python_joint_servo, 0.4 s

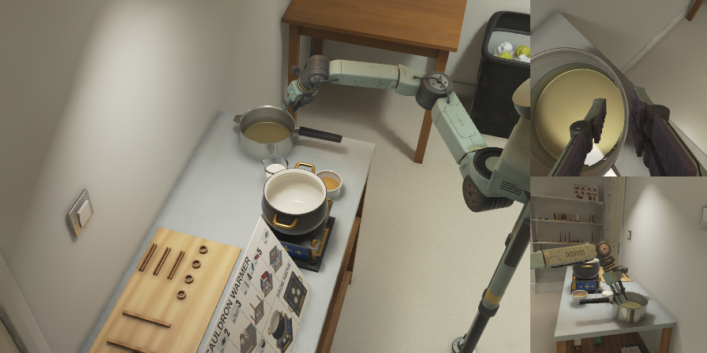R joints 47 104 -87 75 -98 77 63, 930 -122 132, 46 -14 -88, -51 -85 -13, 26. Torso joints 609. Base. Camera 147 1339 1506, 36 -59 -72, -86 -51 -1
arm.servo_j([0.820, 1.822, -1.519, 1.309, -1.703, 1.339, 1.104])
arm.gripper.move(0.026)
torso.move(0.609)
base.move(0.000, 0.000, 0.000)

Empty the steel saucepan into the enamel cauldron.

arm.servo_j([0.824, 1.814, -1.525, 1.319, -1.713, 1.326, 1.112])
